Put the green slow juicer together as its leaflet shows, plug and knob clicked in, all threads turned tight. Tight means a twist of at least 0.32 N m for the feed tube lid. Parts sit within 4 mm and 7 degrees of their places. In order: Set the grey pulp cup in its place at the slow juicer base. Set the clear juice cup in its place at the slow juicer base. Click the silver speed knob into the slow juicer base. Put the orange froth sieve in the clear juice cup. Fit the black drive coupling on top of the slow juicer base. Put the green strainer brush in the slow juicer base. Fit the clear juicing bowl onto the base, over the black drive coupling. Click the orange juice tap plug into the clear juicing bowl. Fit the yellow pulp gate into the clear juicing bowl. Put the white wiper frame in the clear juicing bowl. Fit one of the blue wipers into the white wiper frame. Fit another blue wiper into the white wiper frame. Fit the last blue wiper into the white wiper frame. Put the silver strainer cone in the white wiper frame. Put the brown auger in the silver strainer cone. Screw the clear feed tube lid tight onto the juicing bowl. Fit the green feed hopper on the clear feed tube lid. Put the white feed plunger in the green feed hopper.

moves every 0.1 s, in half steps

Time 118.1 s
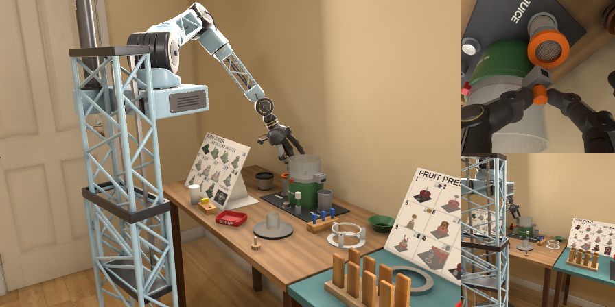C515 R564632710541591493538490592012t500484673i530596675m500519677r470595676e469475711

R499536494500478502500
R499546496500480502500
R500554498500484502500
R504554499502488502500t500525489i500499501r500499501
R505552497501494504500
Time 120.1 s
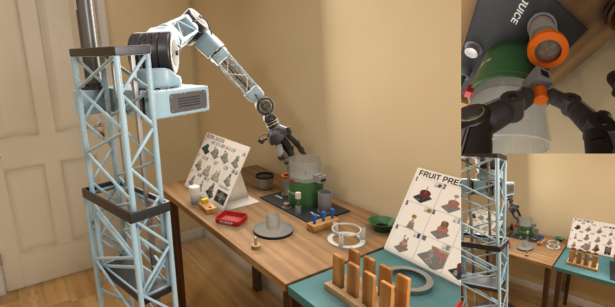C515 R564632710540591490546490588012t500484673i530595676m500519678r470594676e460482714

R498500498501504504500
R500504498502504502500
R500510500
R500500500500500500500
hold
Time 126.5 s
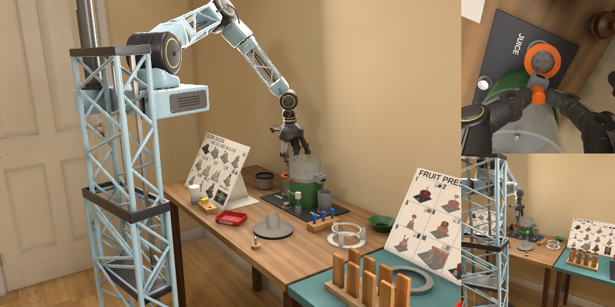C515 R565631710504600505565493575012t500481675i530596676m500517677r470598675e490471703

R500504498
R500508498r500497501
R500512498
R500500500
hold
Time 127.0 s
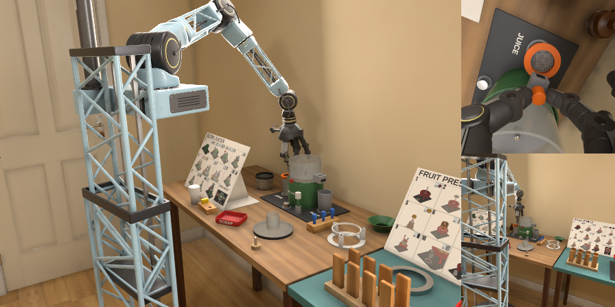C515 R565631710505600505565493575012t500482675i530595676m500517677r470595676e490471702

hold
hold
hold
hold
R500502498500486500500
R500506498500472500500
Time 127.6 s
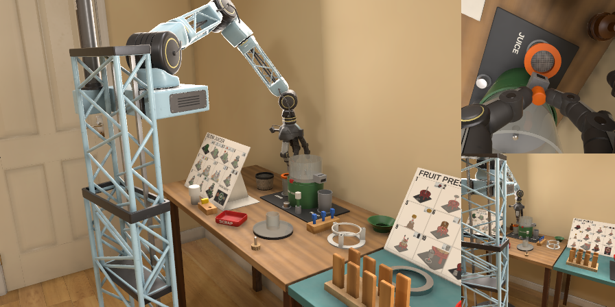C515 R565631710505600505561493579012t500482675i530595676m500517677r470595676e491471702

R500514498500472500500
R500522498500482500500
R500530498500488500500
R500534498500490502500
R500532498500492502500
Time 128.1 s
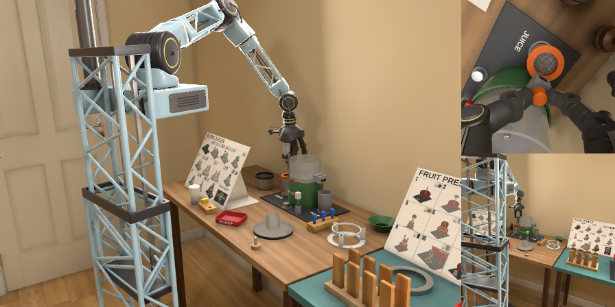C515 R565632710504600505550493586012t500483673i530595676m500518677r470595676e494471701

hold
R502524498502504500500e508516501
R502518498504512503500
R500512498504522503500
R500506498502528502500
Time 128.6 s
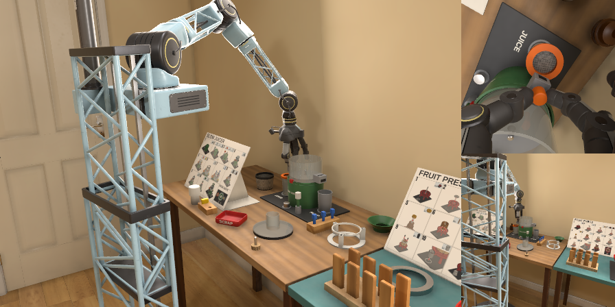C515 R565632710505600505558493581012t500483673i530595676m500518677r470595676e492472702

R500506500502522500500
hold
R500504498502504500500
hold
hold
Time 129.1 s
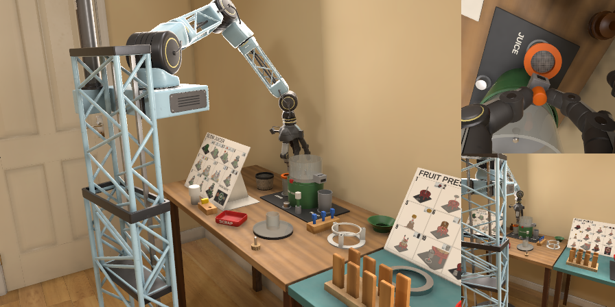C515 R565632710505600505564493576012t500483674i530595676m500518677r470595676e491472702

R500502498
R500498498
R500494498
R498492498502500498500
R497494495
R497500495502500498500
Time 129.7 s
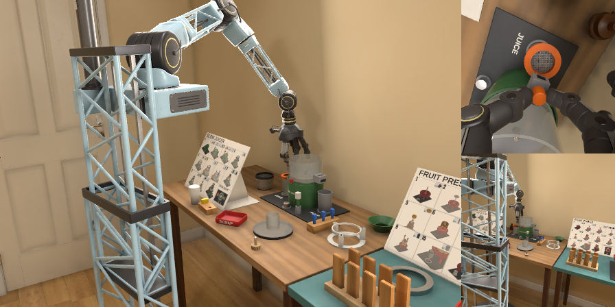C515 R565631709506600506564491577012t500483674i530595676m500518677r470595676e492470701

R498506498
R500510498
R500510498
R500510498
R500500498
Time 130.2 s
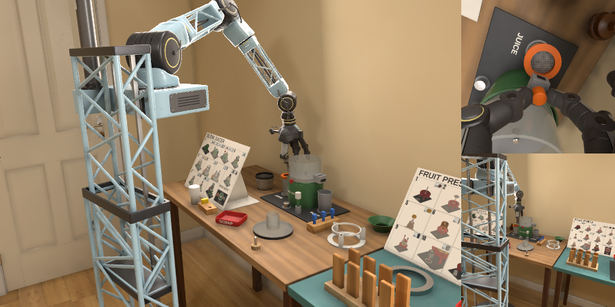C515 R565632710506600507564491577012t500483674i530595676m500518677r470595676e493470701

hold
hold
R498500498
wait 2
Rt500517492m500472487
Rt500502499m500497499
Rt500499500m500500501
Rm500499500
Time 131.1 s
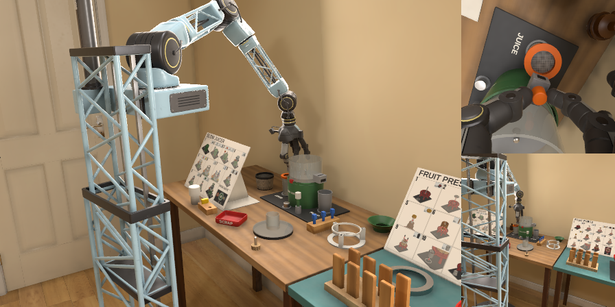C515 R564632709506600507564491576016t500481674i530595676m500520678r470595676e493470701

Rt500499500m500499500
Rt500499500m500499499
Rt500496500m500503499
Rt500491501i500515492m500506499r500514493
Ri500519489m500506499r500520489
Rt500494501i500524485m500504500r500522486
Ri500516489r500516489
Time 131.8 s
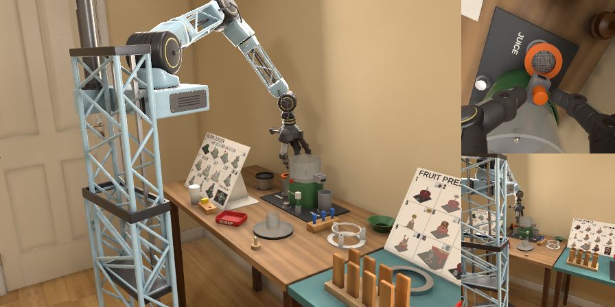C515 R564632709506600507564491576030t500473675i530612667m500527677r470612667e493470701

Ri500511491m500500501r500512491
Ri500506495r500507494
Rr500503497
Rr500502498
Ri500501499r500503497
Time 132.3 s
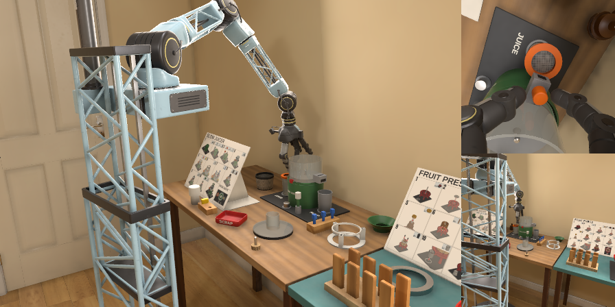C515 R564632709506600507564491576031t500472675i530624657m500527678r470621660e493470701

hold
Rr500505496
R500492498
R500484498
R500470500r500501499
R500462500
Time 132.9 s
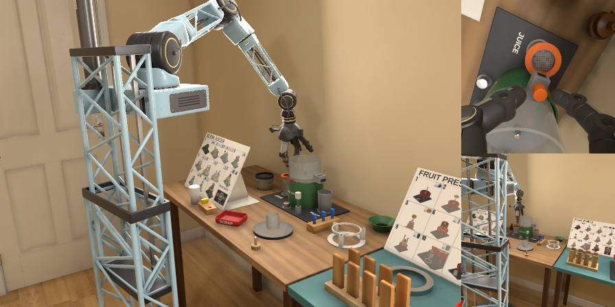C515 R564629709506600507564491576031t500472675i530623659m500527678r470625656e492468701

R500458500
R500464498500500500500
R500476500
hold
hold
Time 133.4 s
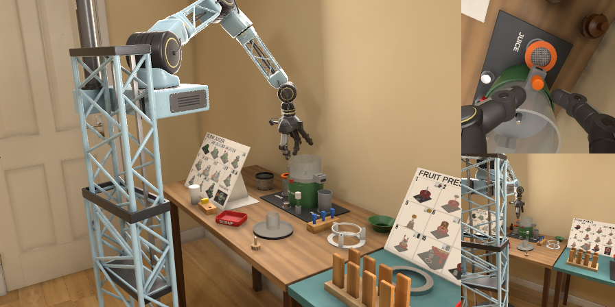C515 R564622709506600507564491576031t500472675i530623659m500527678r470625657e490462699

hold
Rt500487501i500495504m500513500r500489509
Ri500487510r500482513
Ri500489508m500512500r500482513
Rt500494500i500488508r500481512
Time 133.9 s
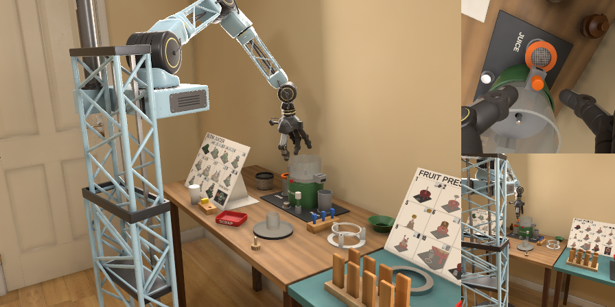C515 R564622709506600507564491576055t500461676i530608670m500539678r470608669e490462699

Ri500488508r500481510
Rr500480509
Ri500495503r500480508
Ri500493503r500483506
Ri500492503r500486504
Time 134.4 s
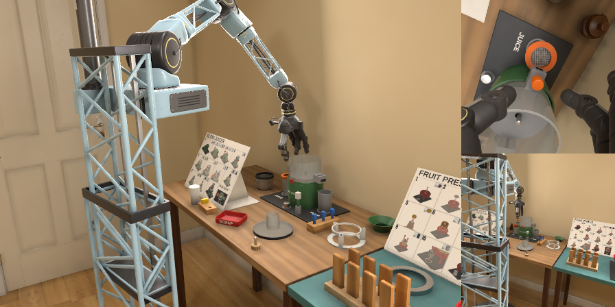C515 R564622709506600507564491576058t500459676i530594678m500540678r470580682e490462699

Ri500494502r500490502
Ri500493502r500493501
Ri500491503r500493500
Ri500491503r500493500
R492492497i500491502r500493500e492492501
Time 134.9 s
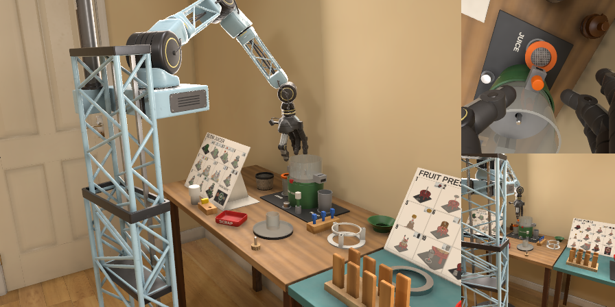C515 R564622709506600507564491576058t500459676i530582682m500540678r470568683e490462699

R479476494500502500500i500494501r500493500e480476498
R455456490502504500500i500494501r500493499e462450495
R428438485502508500500i500494500r500493499
R406426479500510502500i500494500r500494499
R394422479500512502500i500494500r500493499
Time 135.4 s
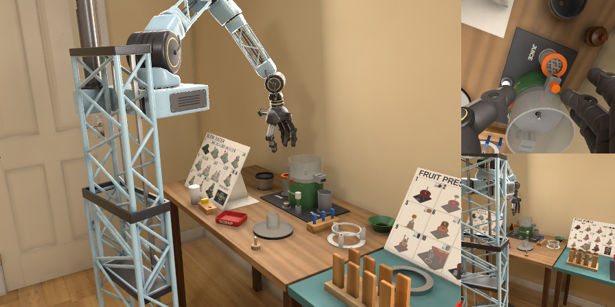C515 R549609706506600508568490573058t500459676i530572683m500540678r470558682e480448697

R386424477499512504500i500493500r500493499e409414475
R380434476499514504500i500493500r500494498e405422474
R374450475499518506500i500493500r500494498e409432475
R369468474499520506500i500493499r500494498e421440473
R367488472499520506500i500493499r500494498e433454478
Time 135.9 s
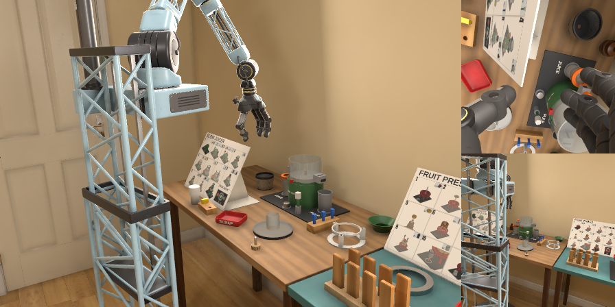C515 R518596700504600508578492562058t500459676i530561683m500540678r470548679e459428690

R365508471499520504500i500493499e444468482
R379530474499518504500i500493499e464492497
R398556477499514504500i500493499e480522519
R420574483501510504500i500494498e478552543
R430588485501508504500i500494498e458582563
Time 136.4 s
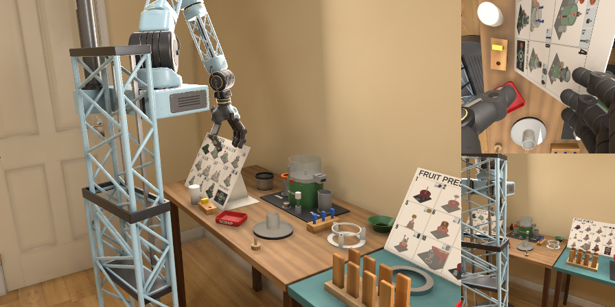C515 R492608694503600508586494551058t500459676i530551681m500540678r470545678e450429691

R433596488502508502500i500494498e440602572
R435602486500508502500i500494498e440612570
R437606487502508502500e437618564
R437608487502506502500i500498499e429624556
R433610486502506500500e422630547
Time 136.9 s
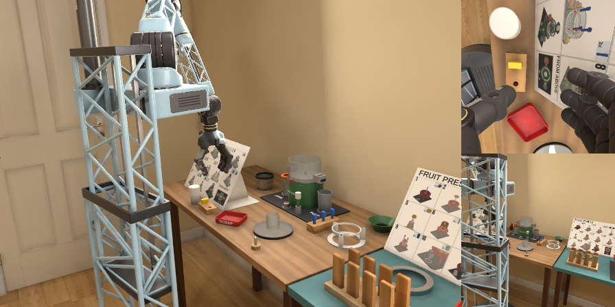C515 R475634691502600507589495546058t500459676i530545678m500540678r470545678e434457708

R437604487502506500500e422622537
R447592488e436606525
R465572492e454582516
R483552495e476560510
R494532499e489536506
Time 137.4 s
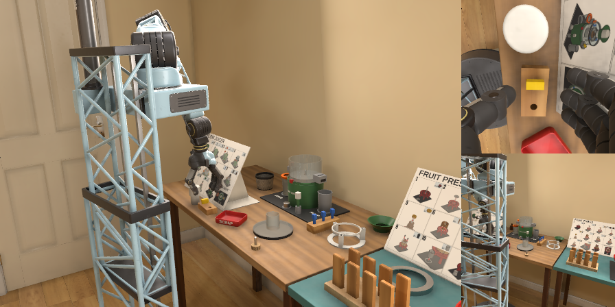C515 R466653689502600508590495544058t500459676i530544678m500540678r470545678e421481714

Re495514503
R500502500
hold
hold
R500512498500502500500
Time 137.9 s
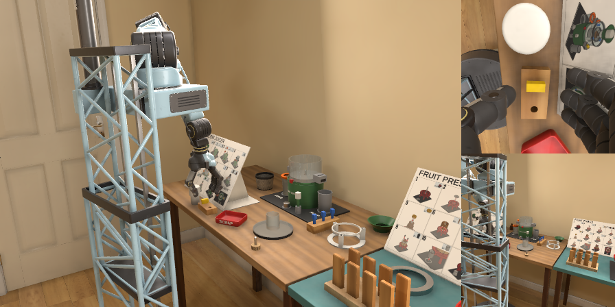C515 R465654689502600508590495544058t500459676i530544678m500540678r470545678e420483714

R501526496
R501536496
R500536498
R500532498
R500524498
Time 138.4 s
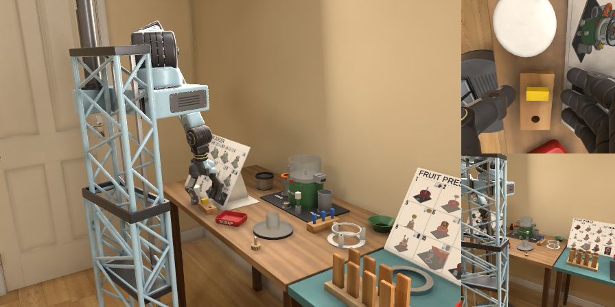C515 R465662689502600508590495543058t500459676i530545678m500540678r470545678e420491715

R500514498
hold
hold
hold
Rt500513500m500492500
hold
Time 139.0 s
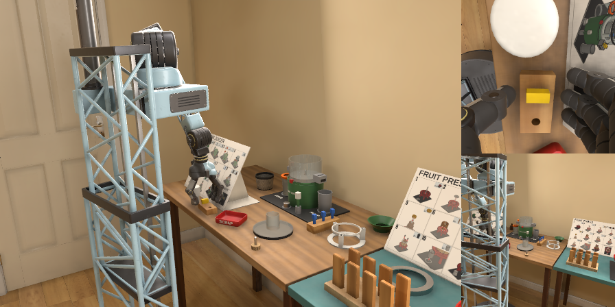C515 R465664688502600508590495543056t500460676i530545678m500539678r470545678e419494715

Rt500513499
Rt500507500m500492500
Rm500492500
Rt500502500m500493500
hold
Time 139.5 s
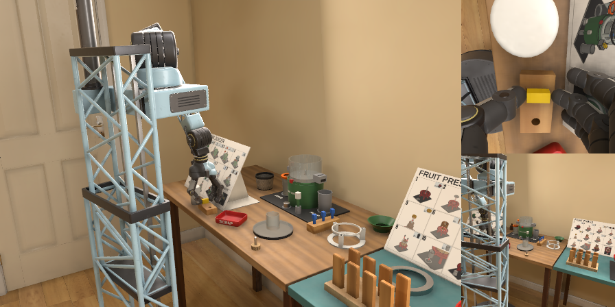C515 R465664688502600508590495543031t500473676i530545678m500527678r470545678e419494715

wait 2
Rt500502500m500497500
hold
Rt500503500
Rt500504499m500496499
Rt500505499m500494498
Rt500506499m500492498
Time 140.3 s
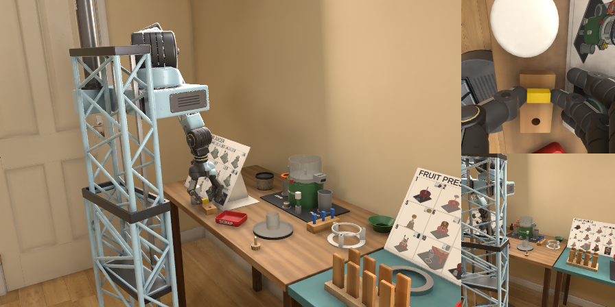C515 R465664688502600508590495543026t500475676i530545678m500524678r470545678e419493715

Rt500507498m500491497
Rm500490497
Rm500489497
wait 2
R500482500
R500462500
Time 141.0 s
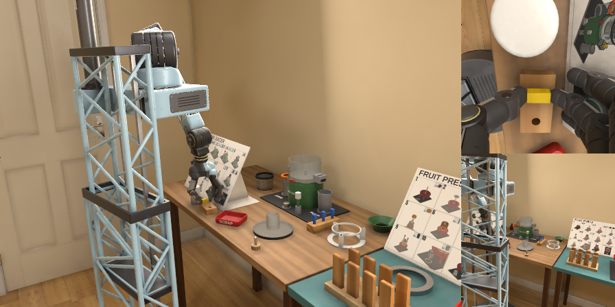C515 R465663688502600508590495543025t500475676i530545678m500524678r470545678e419493715

R503448496
R510444490e523442494
R530436471e538444495
R553426453e545442496
R574418438498498502500
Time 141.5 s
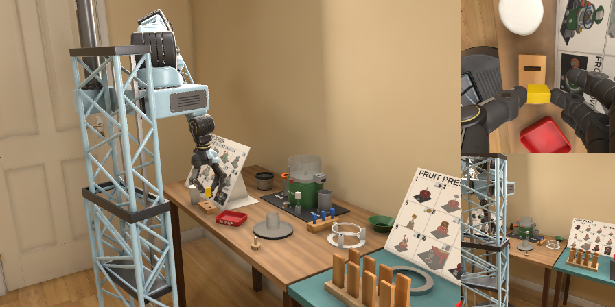C515 R471648683502600508590495543025t500475676i530545678m500524678r470545678e424479714

R586412441
R598414445
R603418450500498500500
R611430457
R623442463500498500500
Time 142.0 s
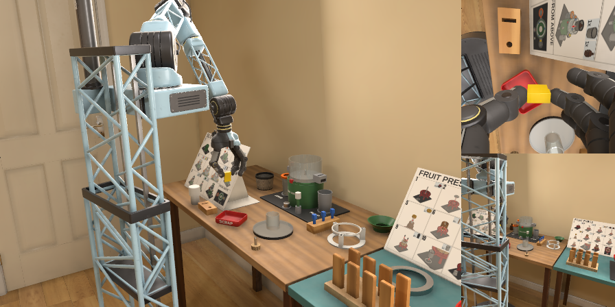C515 R495627670501600508589495545025t500475676i530545678m500524678r470545678e446464711

R631454471
R637462476498498500500
R637464484498496500500
R636466490
R637466495500498500500e583486468
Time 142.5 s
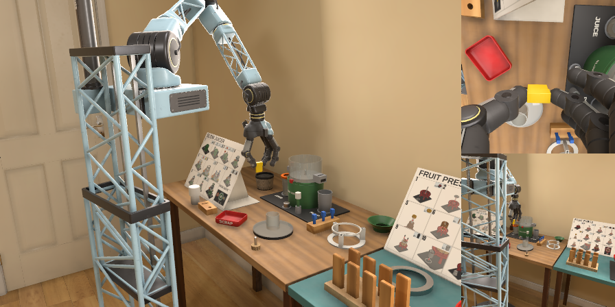C515 R528617665500600508588496547025t500475676i530545678m500524678r470545678e474455703

R638468499500498498500e572496473
R637468505e563504477
R637468509500498498500e560512481
R638470511500498498500e560522483
R638480513500498498500e564534483
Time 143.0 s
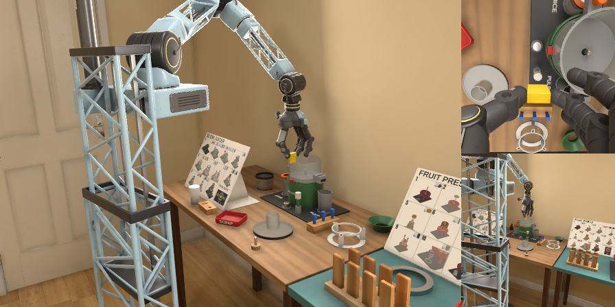C515 R563609666501600508587496548025t500475676i530545678m500524678r470545678e491457697

R634504514500498498500e570550484
R623526514e572564487
R588554510e563572491
R550570507e548568495
R517568505e531554498
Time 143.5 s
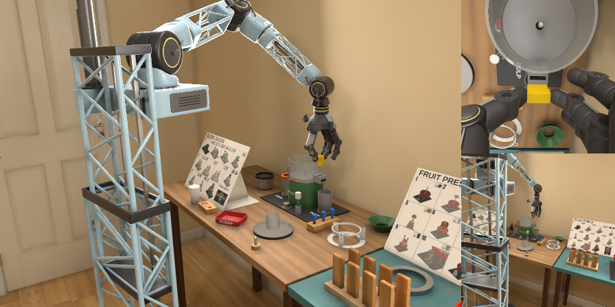C515 R589617668500600507587496549025t500475676i530545678m500524678r470545678e506472694

R504550503502498498500e516534499
R498526500
hold
hold
hold
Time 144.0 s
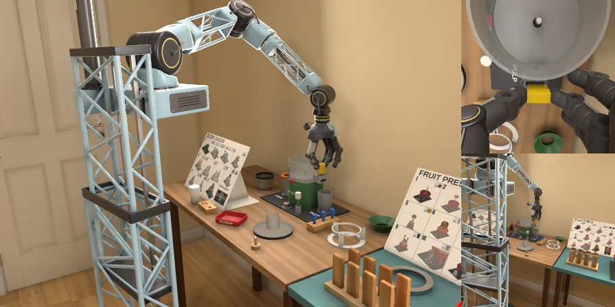C515 R589623668501600508587495550025t500475676i530545678m500524678r470545678e509477694

hold
Rt500507498i500564490r500564490
Rt500514495i500571486m500478492r500571485
Rt500520492i500554489m500469487r500554488
Ri500511496r500512496
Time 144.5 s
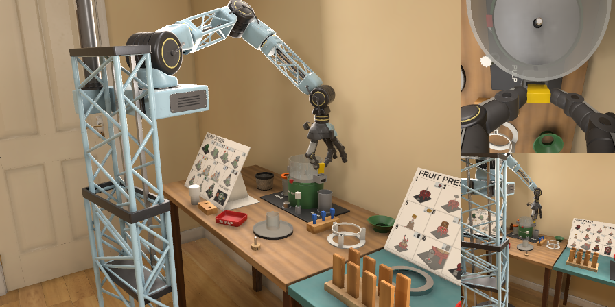C515 R589623669501600508587495550024t500476676i530609669m500523678r470608669e509477694

Rt500520492r500494503
Ri500493504m500470487r500492505
Ri500494503r500492504
Ri500494503r500493504
hold
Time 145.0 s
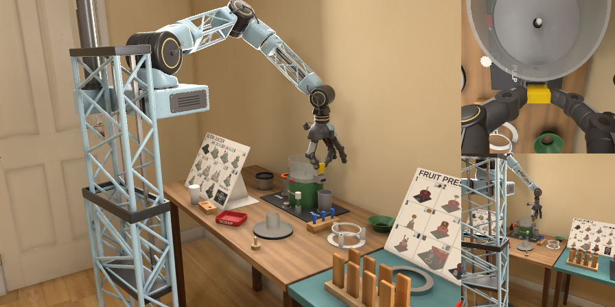C515 R589623669501600508587495550024t500476676i530600674m500523678r470599674e509477694

Ri500495502r500496502
hold
hold
R498502500500502498500
R496504499503502496500
R494506497505500495500
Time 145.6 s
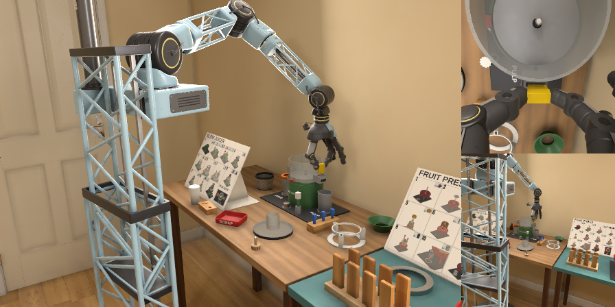C515 R589624669502600509587494549024t500476676i530595676m500523678r470595676e508477694

R497508495503500496500
R498510498
R498512502
R500510502
R500510500
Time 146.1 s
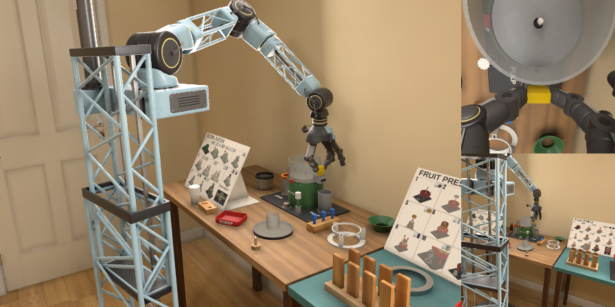C515 R588626668504599510587492549024t500476676i530595676m500523678r470595676e509477694

R500510500
R500512500
R500510500
R500510498
R498510500
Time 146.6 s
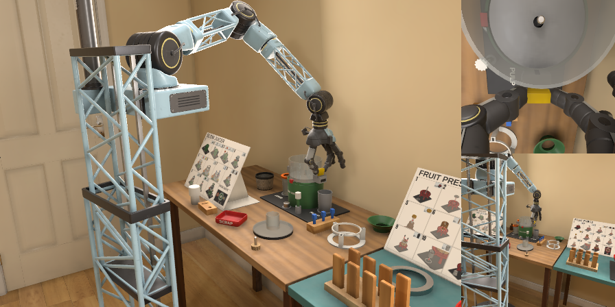C515 R588629668504599510587492549024t500476676i530595676m500523678r470595676e510479693

R500512500
R500512500
R500512498
R498508500
hold
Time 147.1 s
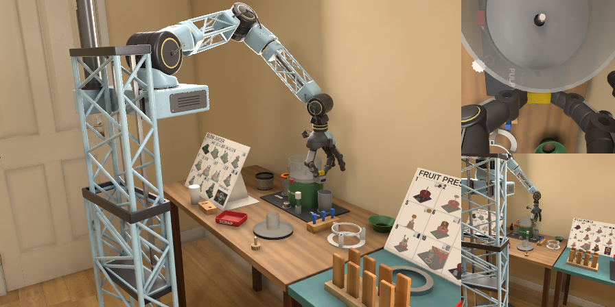C515 R588631668504599510587492549024t500476676i530595676m500523678r470595676e511481693

hold
hold
Rt500489500i500494502m500507500r500495502
Rt500490499
Ri500494502
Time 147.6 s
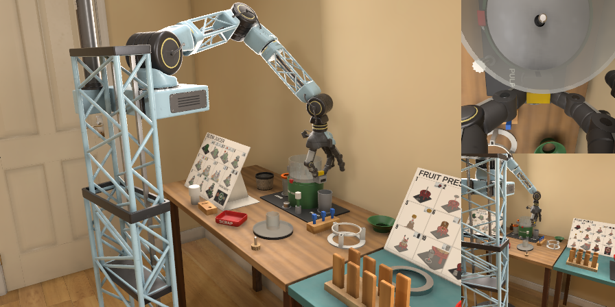C515 R588631668504599510587492549031t500471675i530591677m500526678r470592677e511481693

Rt500489499m500508500r500497501
Rt500489500m500508500
Rt500492501m500508500r500498500
Rt500496501m500509500
Rm500508500
